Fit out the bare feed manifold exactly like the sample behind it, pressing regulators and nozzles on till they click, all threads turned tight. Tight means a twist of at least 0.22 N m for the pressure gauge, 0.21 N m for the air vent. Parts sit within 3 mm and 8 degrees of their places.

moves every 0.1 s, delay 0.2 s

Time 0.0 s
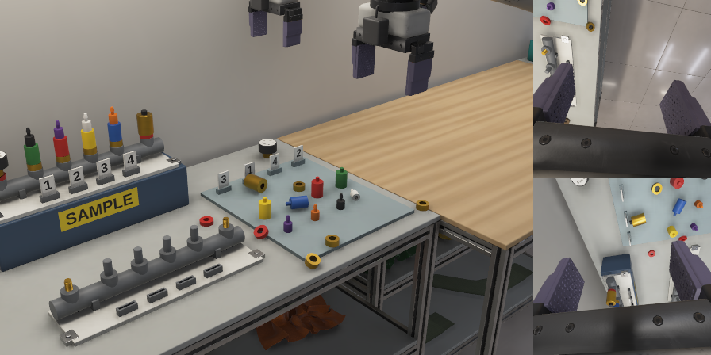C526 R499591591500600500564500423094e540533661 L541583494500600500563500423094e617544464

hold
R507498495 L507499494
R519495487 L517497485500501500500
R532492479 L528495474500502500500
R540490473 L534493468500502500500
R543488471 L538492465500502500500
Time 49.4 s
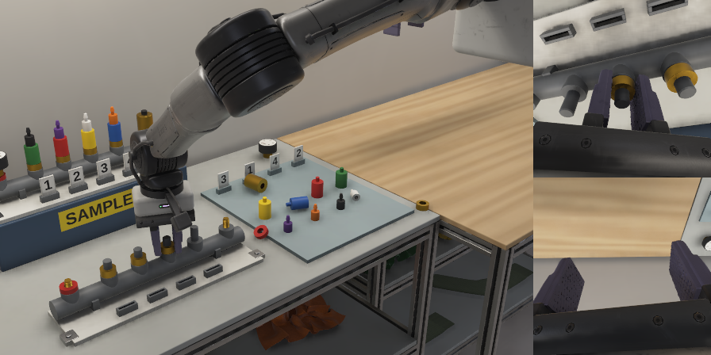C526 R573598635500600500434500425094e643558677 L453656494500600500403500476023e491559442

hold
hold
hold
L501495500
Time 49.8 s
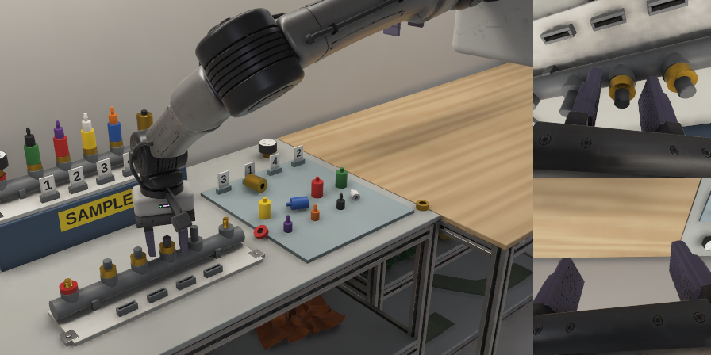C526 R573598635500600500434500425094e643558677 L453656494500600500403500476042e491559442

L503481502500501500500
L509469507500503500500
L521465516500506500500
L533469524500509500500
L541477529500512500500
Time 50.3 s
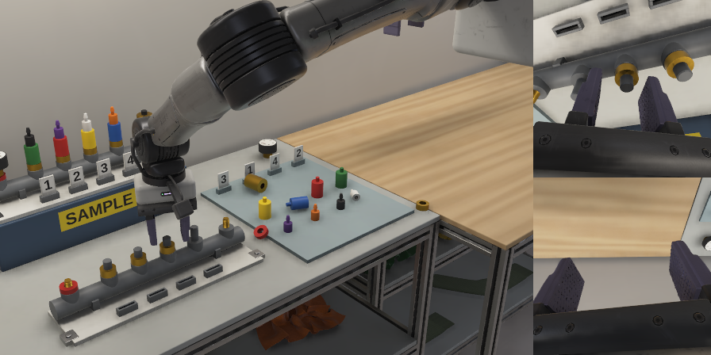C526 R573598635500600500434500425094e643558677 L454649495500600500403500477042e492556440

L544484531500513500500
L546490531500513500500
L547493531500514499500
L547497531500514499500
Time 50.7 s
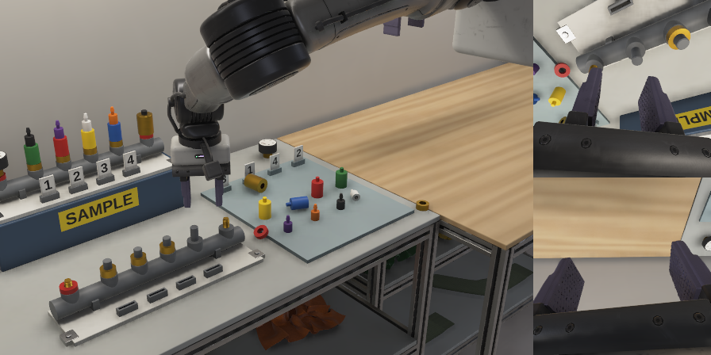C526 R573598635500600500434500425094e643558677 L470638507499600500400499493042e493553438

L547499530500513500500
L549501529500513500500
L550503528500514499500
L550504527500514499500e492528529
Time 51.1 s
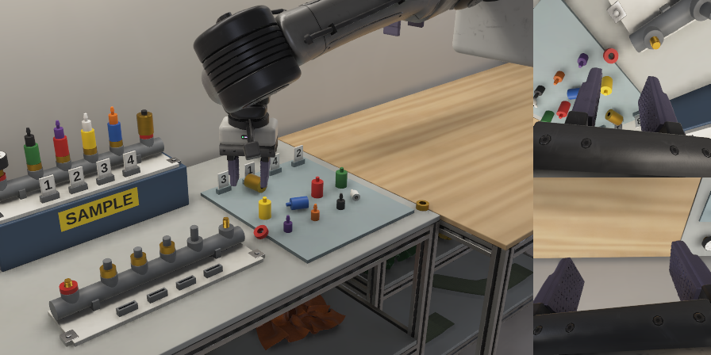C526 R573598635500600500434500425094e643558677 L487636518500600500401500510042e490559444

L550505525500514500500e493529533
L550506524500513500500
L551507523500513500500
L552508522500513499500
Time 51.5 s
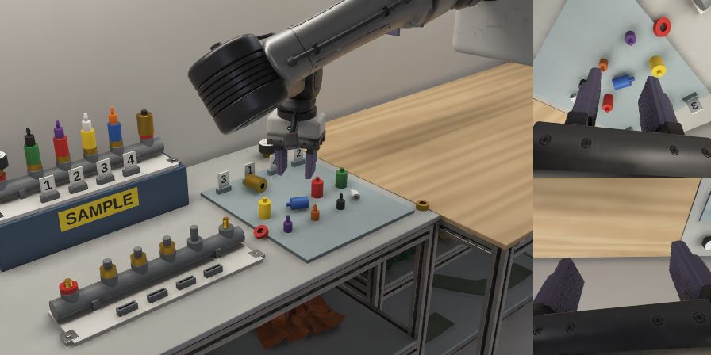C526 R573598635500600500434500425094e643558677 L511638531500600500405500533042e487571456

L552509521500514499500
L552511519500514500500
L552512518500513500500
L553513517500513500500
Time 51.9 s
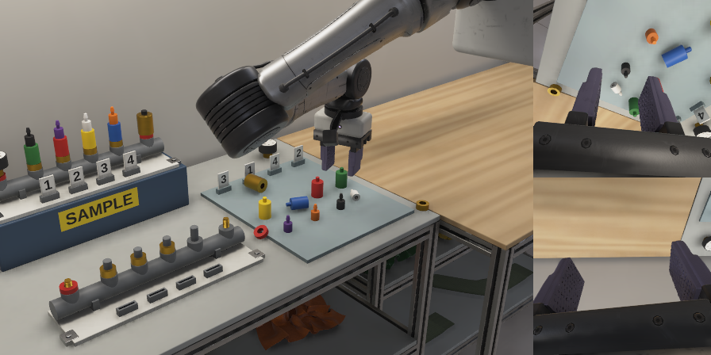C526 R573598635500600500434500425094e643558677 L532641540500600500414500550042e488587473

L551514516500513500500e521532545
L549515515500512500500
L545515513500511500500
L539516511500509499500
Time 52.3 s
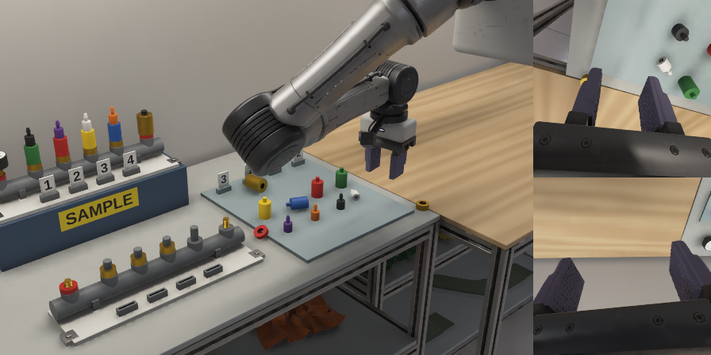C526 R573598635500600500434500425094e643558677 L554646548500600500425500566042e495602492

L529516508500507499500
L518515505500505500500
L510512503500503500500
hold
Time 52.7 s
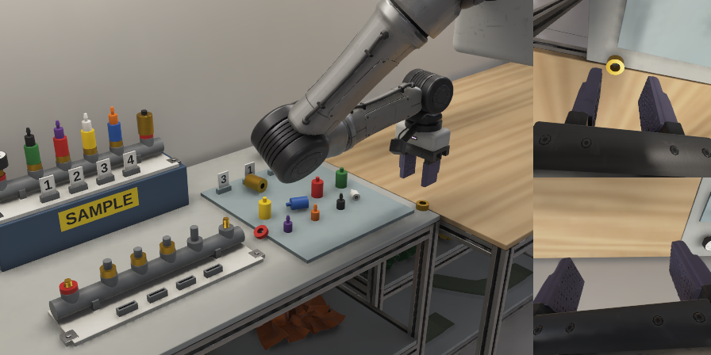C526 R573598635500600500434500425094e643558677 L571653553500600500435500576042e505612504

L501502500
hold
hold
L500510500
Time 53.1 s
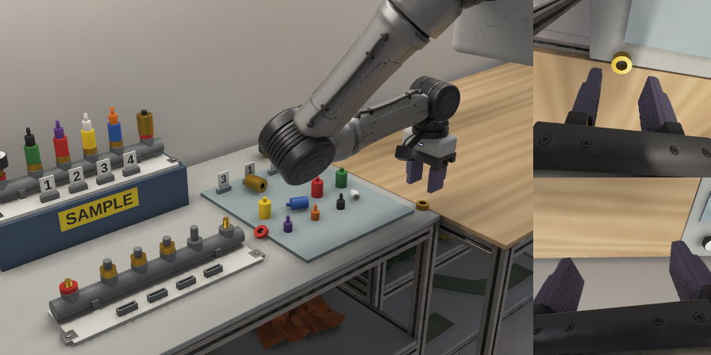C526 R573598635500600500434500425094e643558677 L573656554500600500437500577042e507613506

L500520500
L500524499
L500522499
L500517500
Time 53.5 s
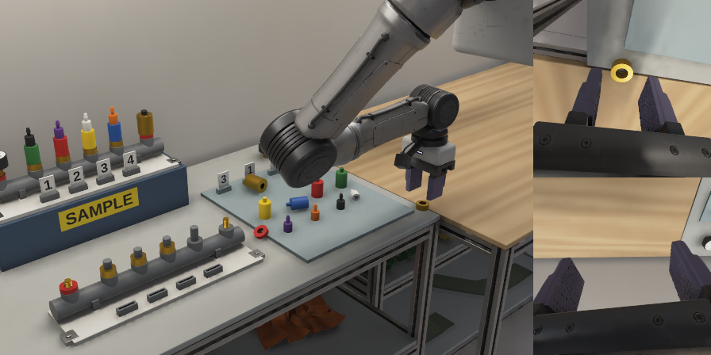C526 R573598635500600500434500425094e643558677 L574662553500600500437500577042e508614505

L500513500
L500507500
hold
hold
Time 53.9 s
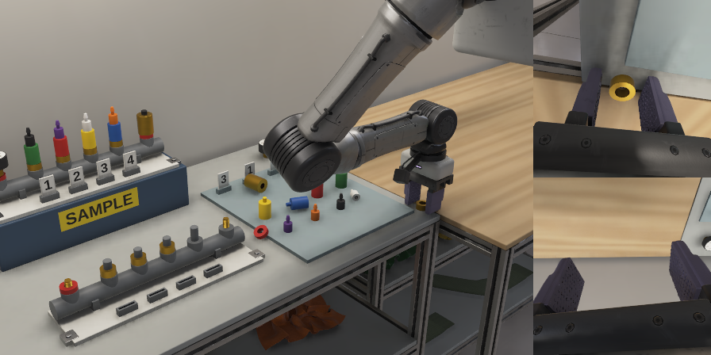C526 R573598635500600500434500425094e643558677 L574669553500600500437500577042e509615503

L499500500500500500460
L499500500500500500460
L500500500500500500460
L500500500500500500460
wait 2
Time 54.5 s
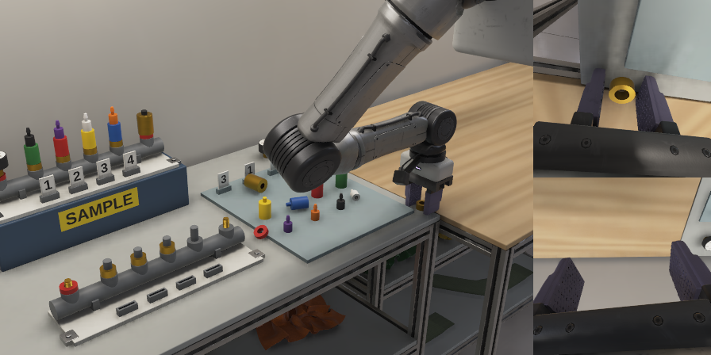C526 R573598635500600500434500425094e643558677 L573669553500600500437500577031e509615503

L499497500
L496486499500499500500
L491473496500496500500
L478467490500491500500
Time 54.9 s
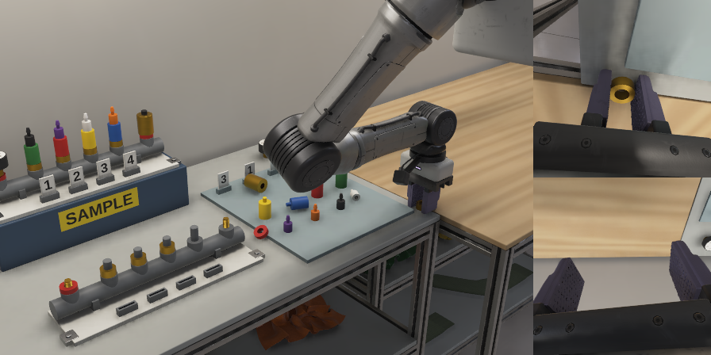C526 R573598635500600500434500425094e643558677 L573668553500600500437500577025e509615503

L466467484500486500500e475480474
L457471480500483500500
L453476479500481500500
L453480478500481500500
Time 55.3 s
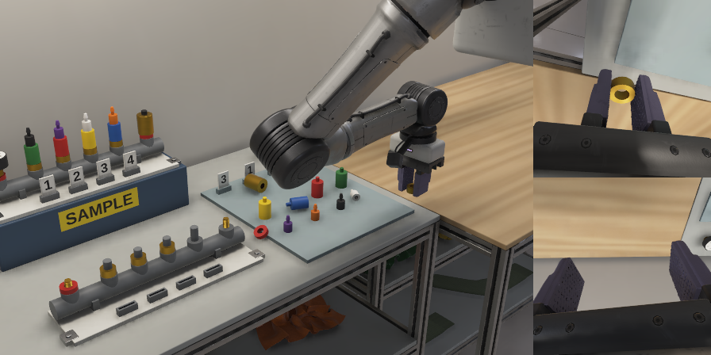C526 R573598635500600500434500425094e643558677 L565656550500600500428500569025e502610497

L452483478500481500500
L451485478500480501500
L450486478500480501500
L451487478500480500500
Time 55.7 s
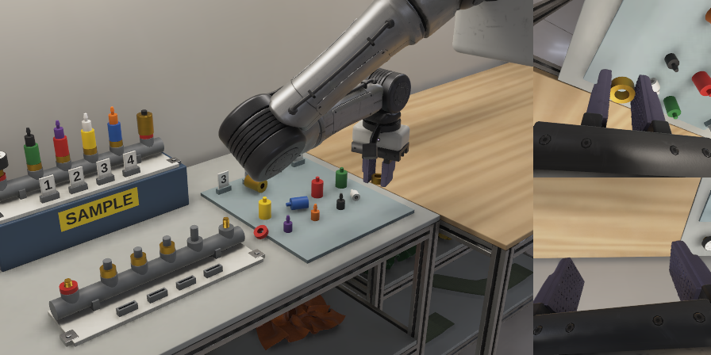C526 R573598635500600500434500425094e643558677 L545647540500600500412500547025e493597477

L450489477500479500500
L450491477500479500500
L450492477500480500500
L449493477500480500500
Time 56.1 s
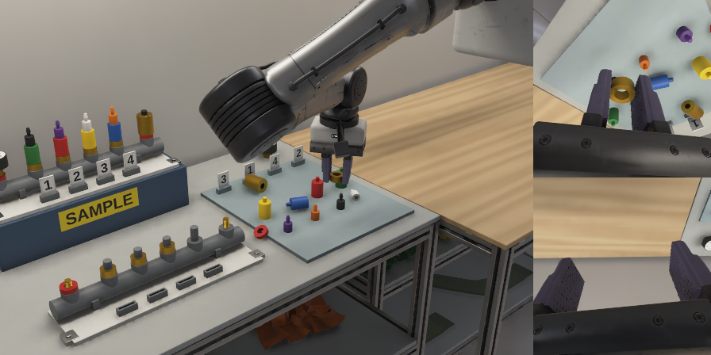C526 R573598635500600500434500425094e643558677 L524641531500600500402500519025e489580459

L449494477500479500500
L449495477500479500500
L450497477500480501500
L449500477500480501500
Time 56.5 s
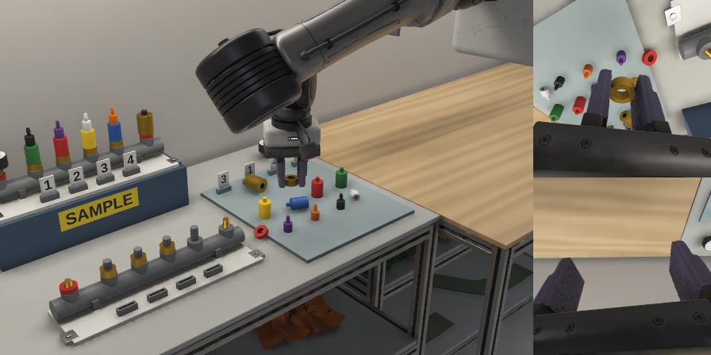C526 R573598635500600500434500425094e643558677 L503638521500600500401500488025e491564445

L450502477500479500500
L451505478500480500500
L455509480500482500500
L463514483500485500500
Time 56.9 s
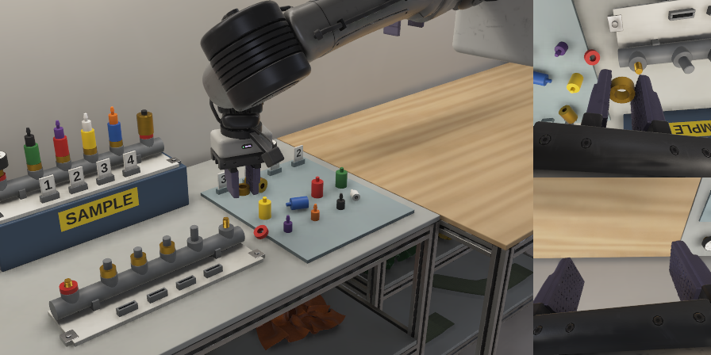C526 R573598635500600500434500425094e643558677 L482638511500600500409500459025e493556439

L472517487499488500500
L482518492499493501500
L491516497500496501500e497504505
L497510498
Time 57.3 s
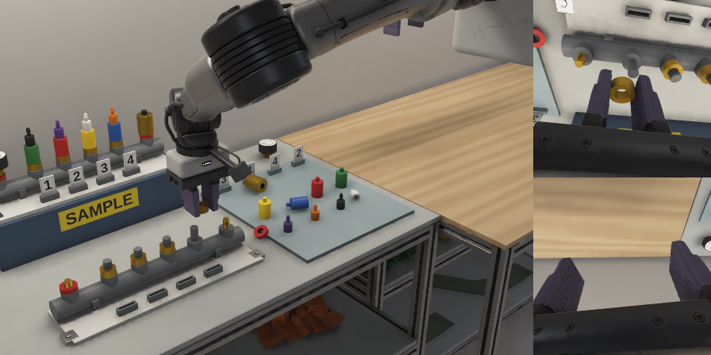C526 R573598635500600500434500425094e643558677 L465643504500600500420500439025e493556439

hold
hold
hold
hold
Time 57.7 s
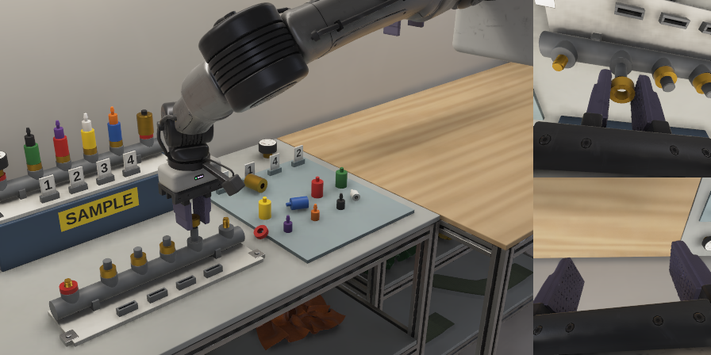C526 R573598635500600500434500425094e643558677 L463648503499600500423500437025e492557440

L501502500500503500500
L501504500500505500500
L501505500500509499500
L500504500500515500500
L500503500500519500500
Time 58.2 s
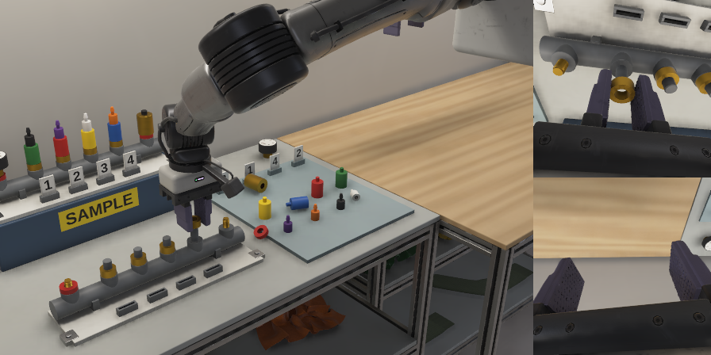C526 R573598635500600500434500425094e643558677 L463649503500600500420500441025e492557440

L500502500500520500500
L500503500500515500500
L500505500500509500500
L500506500500504500500
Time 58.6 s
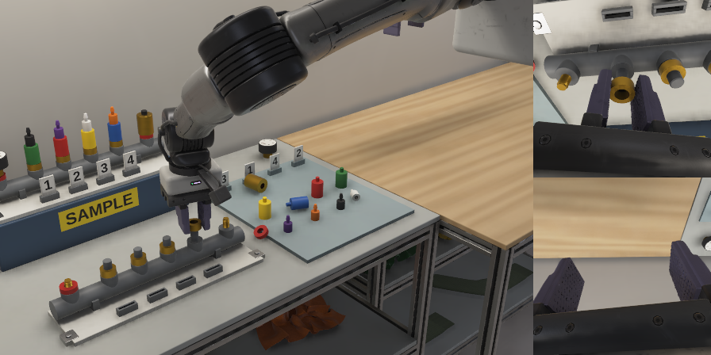C526 R573598635500600500434500425094e643558677 L463650503500600500407500464025e492558441

L500506500500503500500
L500506500500503500500
L500506500500503500500
L500506500500502500500
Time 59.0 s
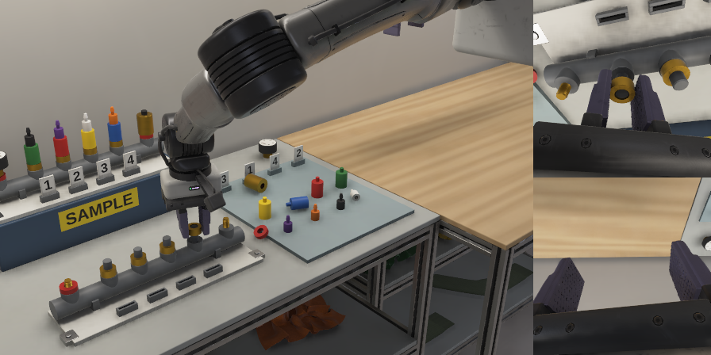C526 R573598635500600500434500425094e643558677 L463652503500600500404500470025e492559442

L500506500500502500500
L500505500500503500500
L500503500
hold
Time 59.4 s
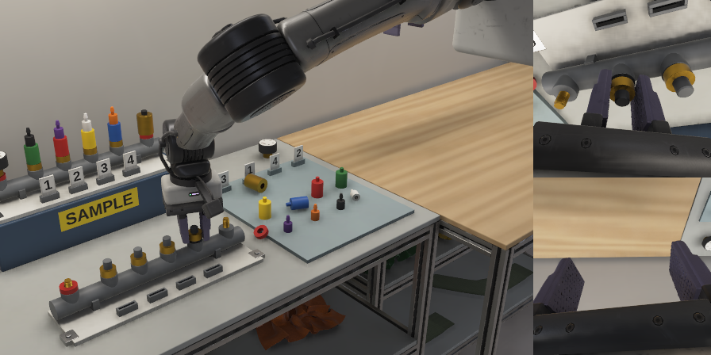C526 R573598635500600500434500425094e643558677 L463655503500600500404500473025e491561442

L500500500
L500500500
L500500500500500500519
hold
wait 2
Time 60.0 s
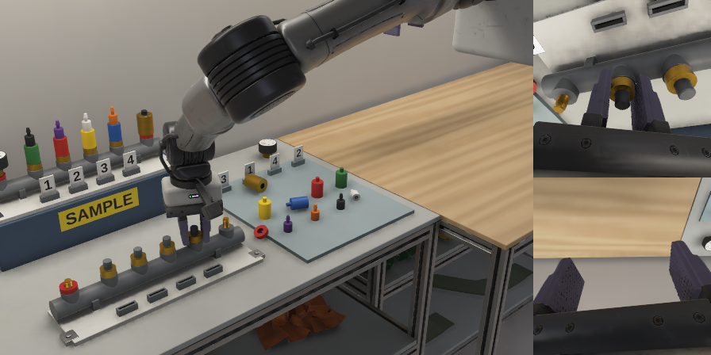C526 R573598635500600500434500425094e643558677 L463656503500600500403500475025e491561443

hold
hold
hold
L501489501500501500500
L503475503500503500500
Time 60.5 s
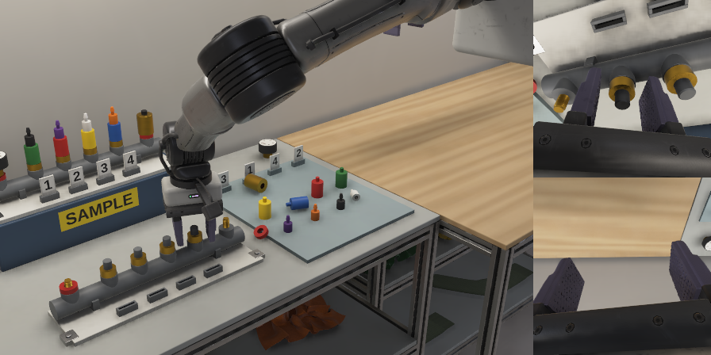C526 R573598635500600500434500425094e643558677 L463656503500600500403500475044e491561443

L511469509501511498500
L523473518501520496500
L531484525501526495500
L533497527501529494500
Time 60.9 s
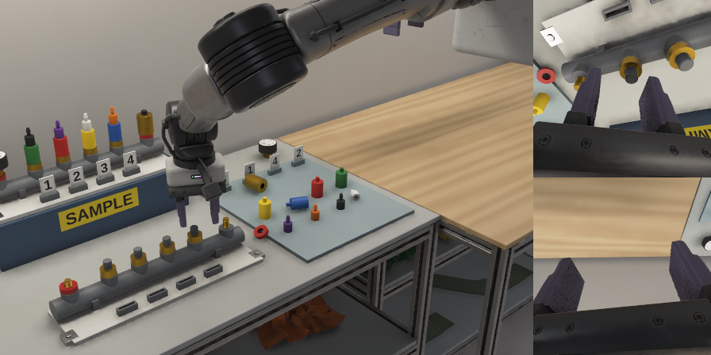C526 R573598635500600500434500425094e643558677 L467646505502600501401502486044e492557440

L532508526501529493500
L531513524501527494500
L528517521500524495500
L524519518499521496500
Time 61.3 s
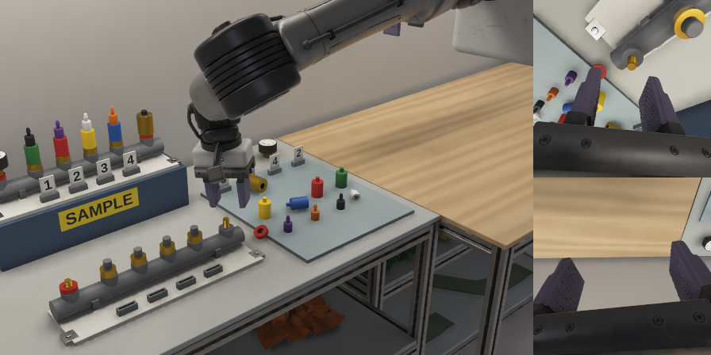C526 R573598635500600500434500425094e643558677 L480645516511599500404510527044e490561444

L517518513499516497500
L511516509500510498500e496510513
L505511503500505499500e497505508
L501504501
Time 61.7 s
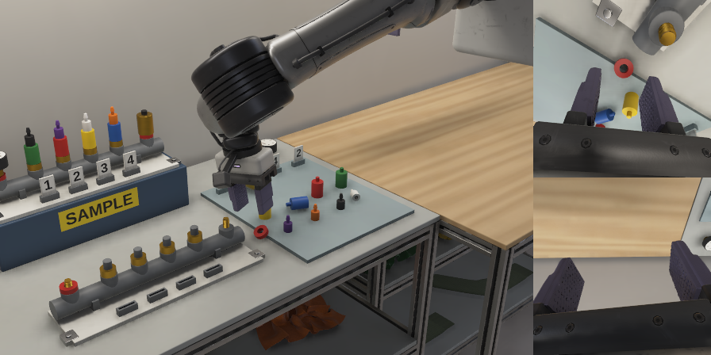C526 R573598635500600500434500425094e643558677 L489652523515599496415515550044e488570452

L500500500
hold
hold
L500507500
L500516500
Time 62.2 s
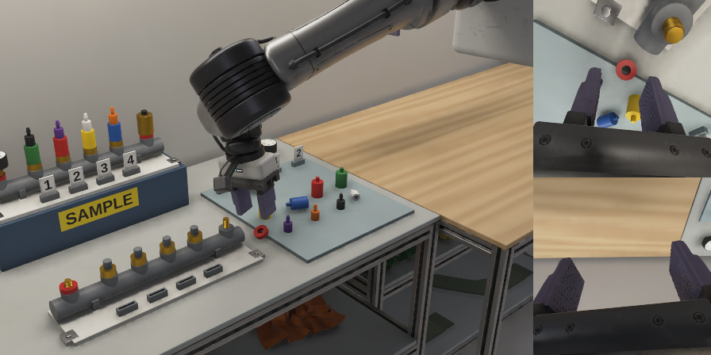C526 R573598635500600500434500425094e643558677 L490655524516599495417516554044e487571454

L500522500
L500523500
L500519499
L500514500
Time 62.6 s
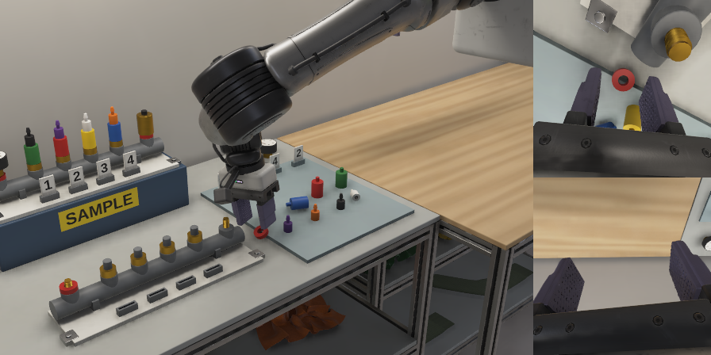C526 R573598635500600500434500425094e643558677 L490661524516599495417516554044e488574455

L500508500
L500504500
hold
hold
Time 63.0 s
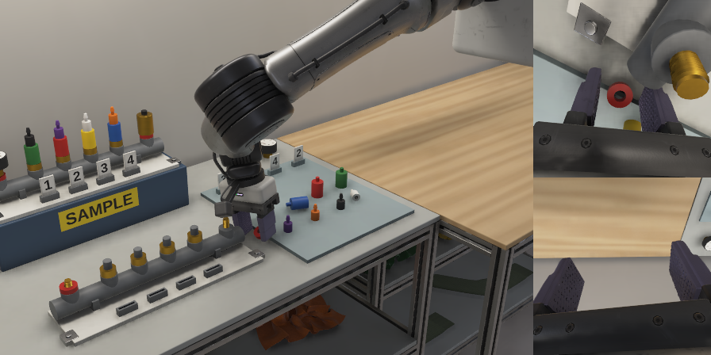C526 R573598635500600500434500425094e643558677 L490667524516599495417516554044e488577457

L500499500500500500460
L500500500500500500460
L500500500500499500460
L500500500500500500460
L500500500500500500500
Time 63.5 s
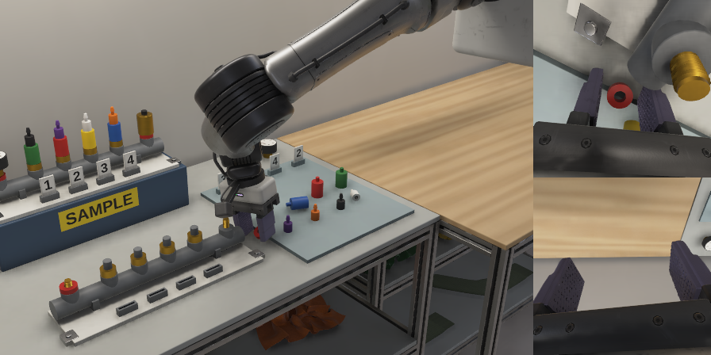C526 R573598635500600500434500425094e643558677 L490667524516599495417516554036e488577457

L500500500
hold
L500490500500499500500
L499477499499498501500
L496467497497491503500
